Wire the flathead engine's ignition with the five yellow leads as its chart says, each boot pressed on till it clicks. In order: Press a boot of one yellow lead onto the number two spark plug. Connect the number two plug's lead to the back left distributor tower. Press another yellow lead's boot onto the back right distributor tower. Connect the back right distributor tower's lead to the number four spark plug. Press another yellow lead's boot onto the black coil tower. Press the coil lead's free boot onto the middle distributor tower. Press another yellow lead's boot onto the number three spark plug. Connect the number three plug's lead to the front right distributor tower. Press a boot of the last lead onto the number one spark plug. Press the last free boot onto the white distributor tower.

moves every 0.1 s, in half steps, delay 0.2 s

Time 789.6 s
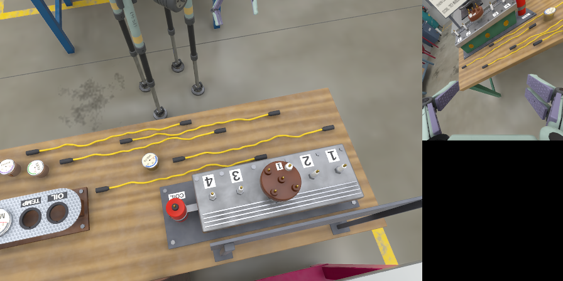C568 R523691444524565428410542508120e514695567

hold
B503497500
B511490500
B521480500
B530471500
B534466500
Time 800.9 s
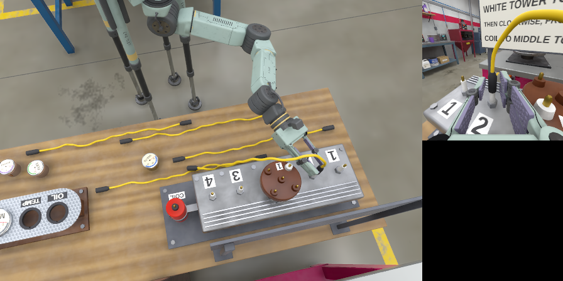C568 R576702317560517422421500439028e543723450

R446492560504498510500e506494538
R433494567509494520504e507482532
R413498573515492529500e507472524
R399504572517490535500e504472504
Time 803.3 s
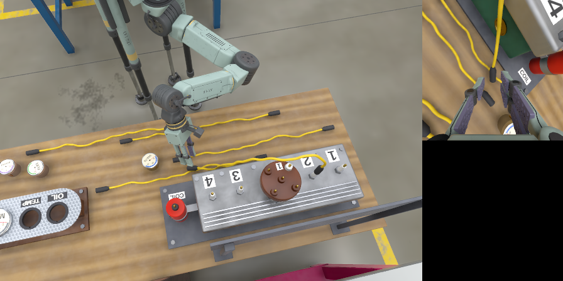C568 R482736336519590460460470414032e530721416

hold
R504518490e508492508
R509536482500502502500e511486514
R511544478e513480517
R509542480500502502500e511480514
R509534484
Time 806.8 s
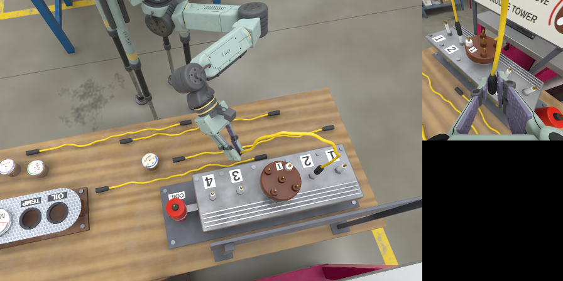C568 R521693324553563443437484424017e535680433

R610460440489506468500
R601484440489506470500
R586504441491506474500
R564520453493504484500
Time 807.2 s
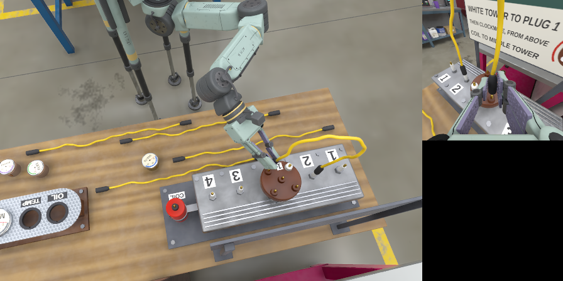C568 R544682314563546437432494427017e534679434

R542526464e498512488
R519520481498502498500e498500496
hold
hold
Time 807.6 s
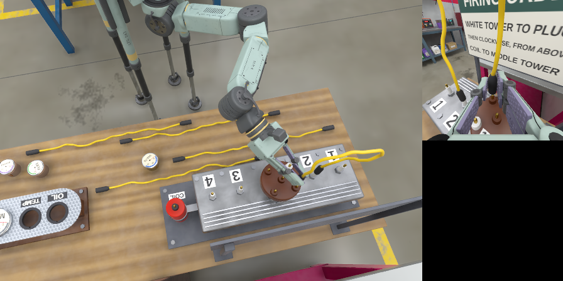C568 R558684304566535434430499429017e535683431

hold
hold
hold
hold
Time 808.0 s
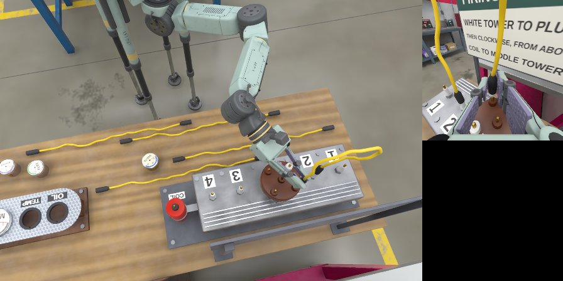C568 R559685303566535433429499429017e534682431

R500508498
R500516498
R500520500
R500518500
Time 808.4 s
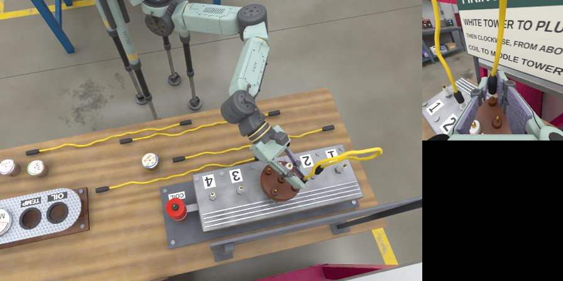C568 R559685303566535433429499430017e534683431

R500516500
R500516500
R500518500
R500520500
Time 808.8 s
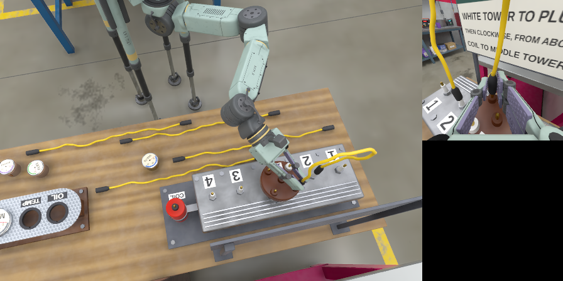C568 R559689303566535433429499430017e535685431

R500522500
R500526500
R500532498
R500540498
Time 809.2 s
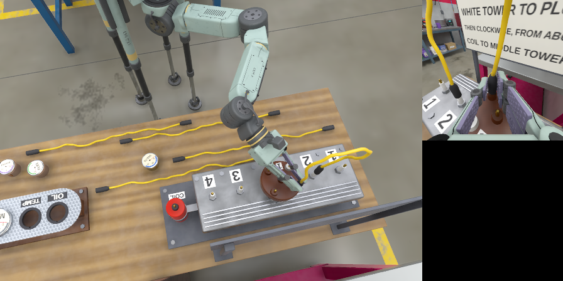C568 R559692303566534433429499430017e536686431

R500540498
hold
hold
hold
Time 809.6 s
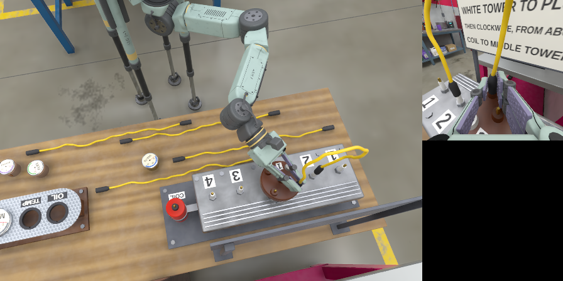C568 R559694303567531432429499430017e536688431

R500516498
R500502500506500506511
R500500500
hold
hold
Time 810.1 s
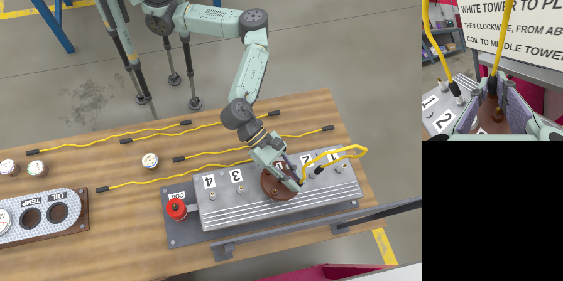C568 R559694303566533433429499430017e536688431

hold
hold
hold
R483492517
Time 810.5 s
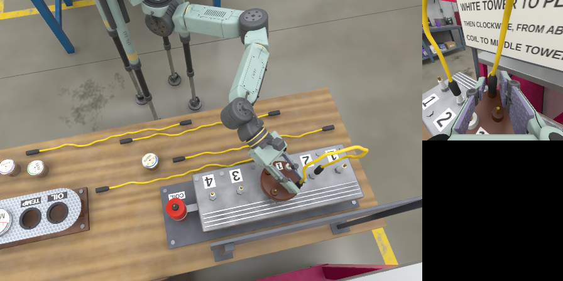C568 R559694303566535433429499430028e536687431

R464482537e505478528
R445470562
R437468576502500498504
R432470587516504495500
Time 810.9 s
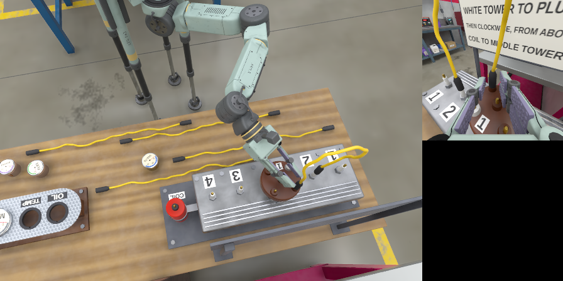C568 R554691308566535433429499430028e537685434

R434476595534510489500e502460554
R444482600553518484500e502476542
R456490602567524483500e504488538
R470502603571530483500e502480548
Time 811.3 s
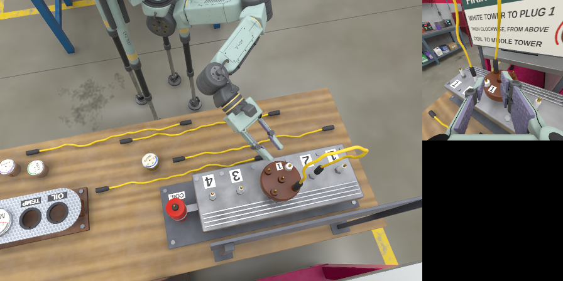C568 R542686324565539435427509433032e538678445

R484514605573534483500e498472560
R504528604571538485500
R520540603571542489500
R534550593566546493500
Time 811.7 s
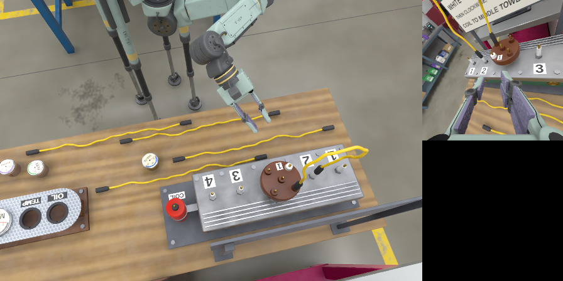C568 R535686348558562448419549468032e538674456

R543558586566548495500
R547566578564552497500
R549572574562554501500
R545578566558556504500
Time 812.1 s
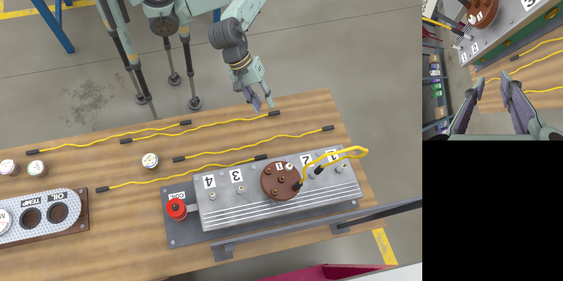C568 R541695365549578461419558513032e539675470

R544584560556558506500e505522526
R538590552552560508500e507526514
R534594543550562512500
R527592531543558516500
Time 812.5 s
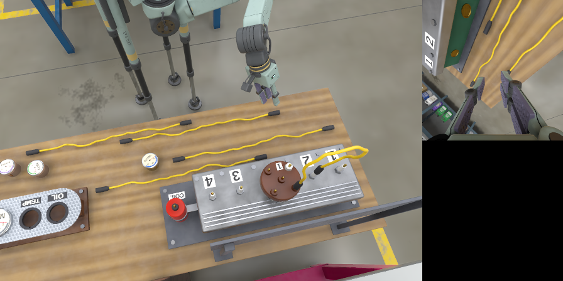C568 R551714380534592482438536570032e541680477

R523586521537554516500
R514566513527542513500
R508548506520530509500e503506484
R504526502510518504500e500498492
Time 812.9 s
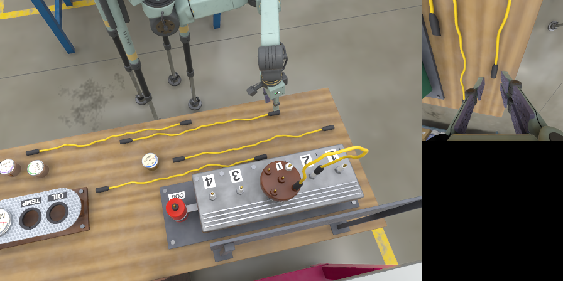C568 R556730386521598497466510594032e543687476

R502508500e500498498
Re500498500
hold
R502504500
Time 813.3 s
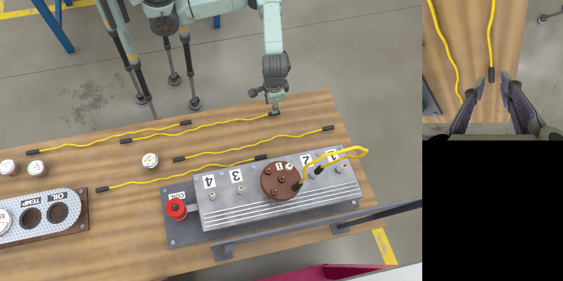C568 R557737387517599503480500598032e543688474

R506520498
R510538498
R510548498500498500500
R508548498
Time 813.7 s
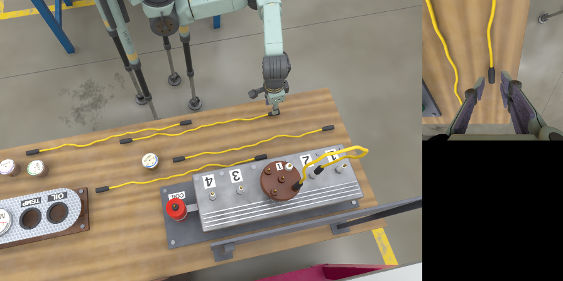C568 R558739387517599503480500598032e543689474

R506540498
R506528500
R502514502
hold
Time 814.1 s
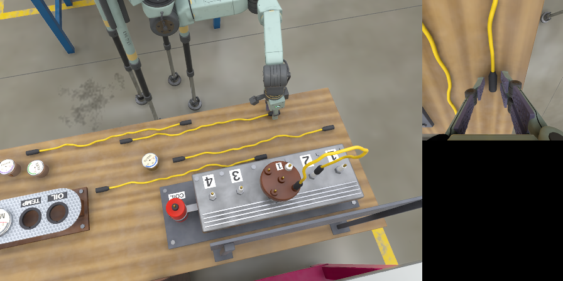C568 R560748386517599503479500598032e544693474

R500500500
R502500500500500500468
hold
hold
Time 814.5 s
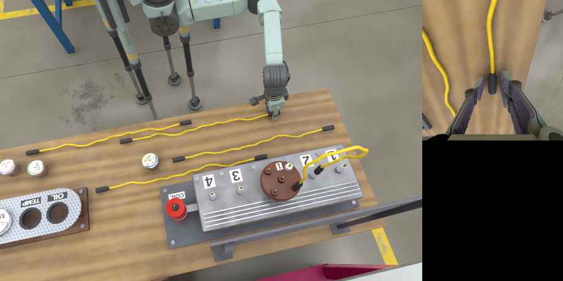C568 R560749386517599503479500598032e544694475

hold
hold
hold
hold
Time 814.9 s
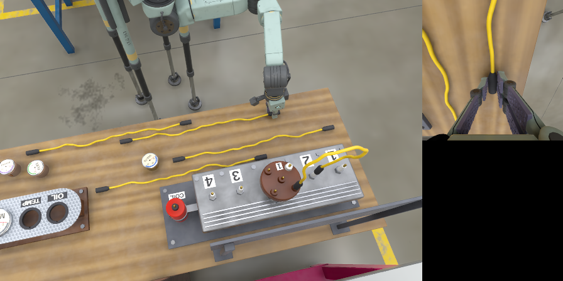C568 R560750386517599503479500598018e544694475

hold
hold
hold
R498478494498498500500
R495454486494494504500
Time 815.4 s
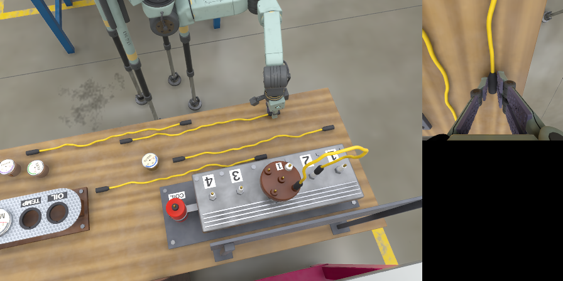C568 R560750386517599503479500598017e544694475

R491434472482484511500
R488430459471476517500
R482424447463468523500
R479422437459466524500
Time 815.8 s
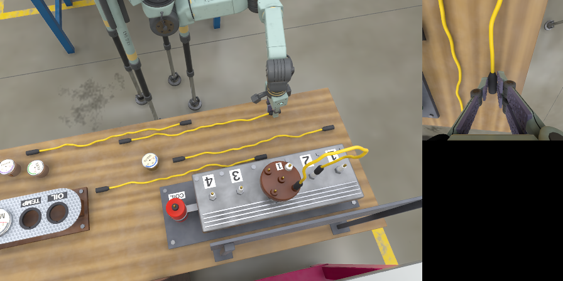C568 R559742384513599498474505596017e544692474

R479424431457464524500
R479426427455464524500
R479428427457464524500
R479430427457466524500
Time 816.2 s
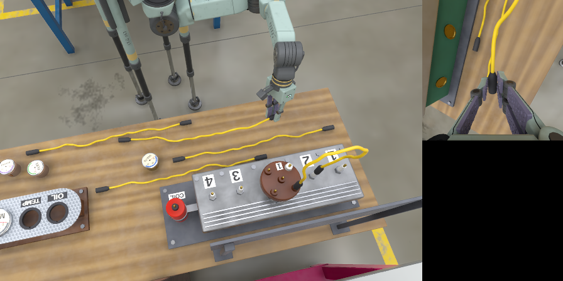C568 R555724369500595469446526580017e544693474

R477430425457466524500
R477430423457464526500
R477432423457464526500
R479434423455464524500
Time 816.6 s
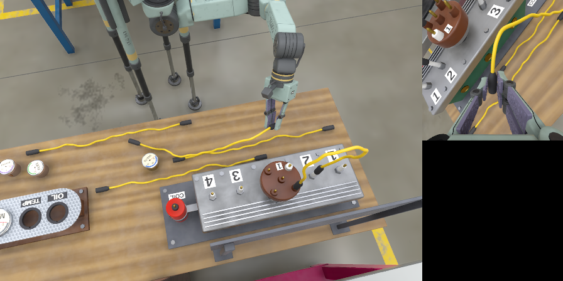C568 R550709354495581442424535554017e545695472

R481438421455464522500
R481438417455464524500
R482442413457464524500e501512464
R485448413457464524500e500510452
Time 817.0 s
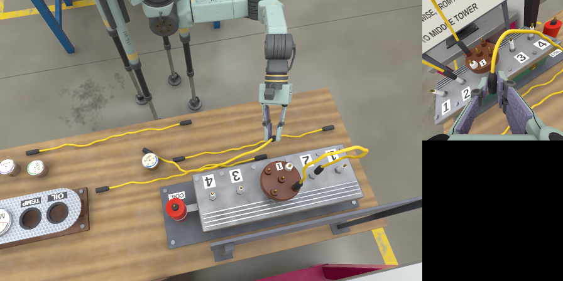C568 R547697340500562422409533526017e545698469

R488456409457464522500e498518440
R490466406457464522500
R496484408459466522500
R501498416463470519500
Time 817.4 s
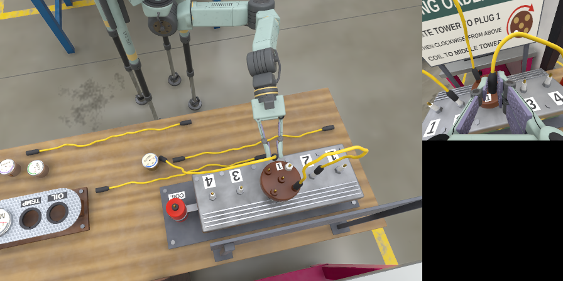C568 R543685319515535407402516490017e545700460

R507514436478482511500
R508522454490490504500
R507516474496496500500
R502508490
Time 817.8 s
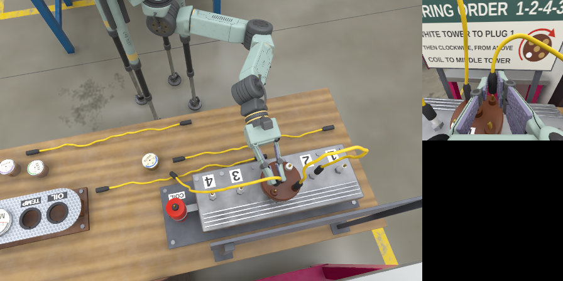C568 R543685303528518406404500472017e543710443

hold
hold
hold
hold
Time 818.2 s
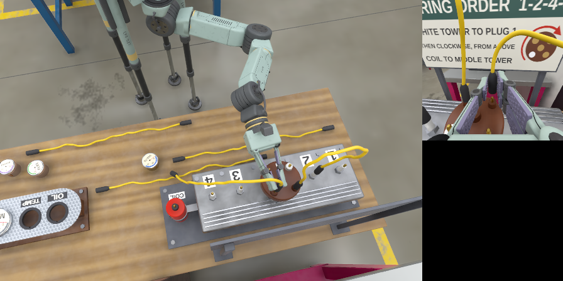C568 R544686301529516406404500471017e542712441

hold
R500510500500500502500
R500520500
R502524500
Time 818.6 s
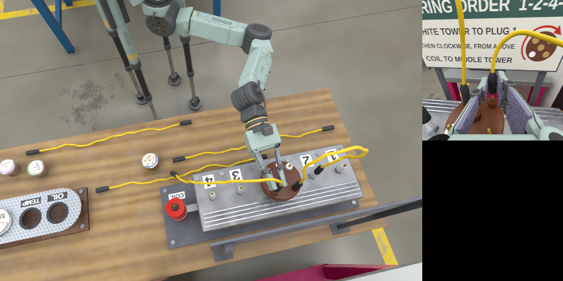C568 R544687301529517406404500471017e542712441

R500520500
R500518500
R500518500
R500520500
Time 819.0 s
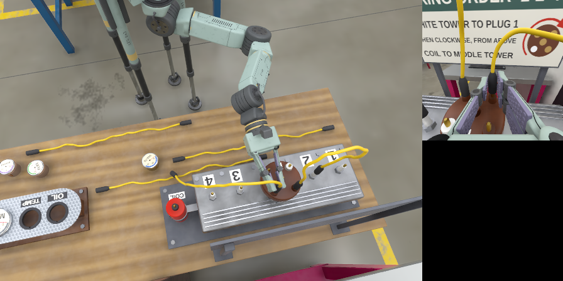C568 R544691301529517406404500471017e542715441

R500526500e500512504
R500534500e500512504
R500540500e500516506
R500540498e500512504
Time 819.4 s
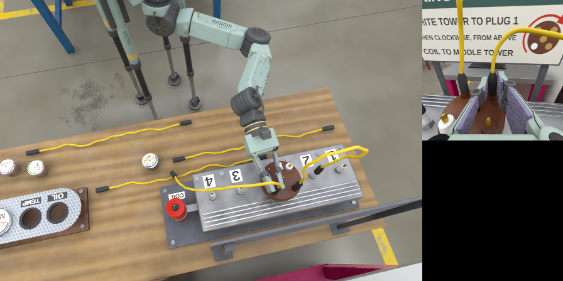C568 R544693301529515405404500471017e542718441

hold
hold
hold
R500514500
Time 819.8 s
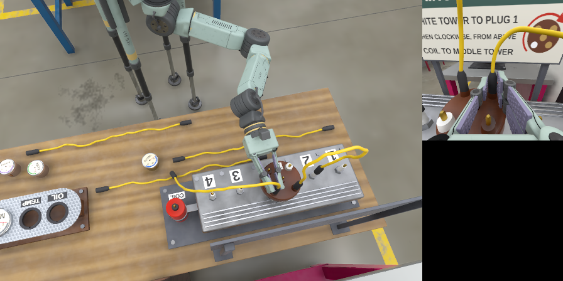C568 R544694301529513405404500471017e542720442

R500502500508500504511
R500500500
hold
hold
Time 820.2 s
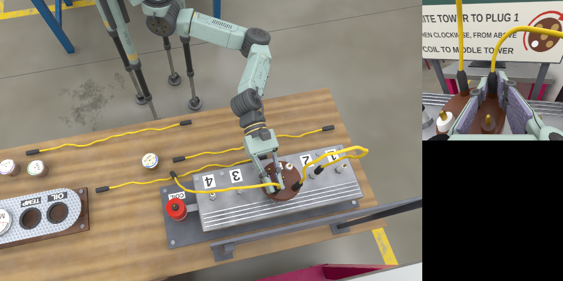C568 R544695301529516406404499471020e542719442

hold
hold
R493496524
R482492551
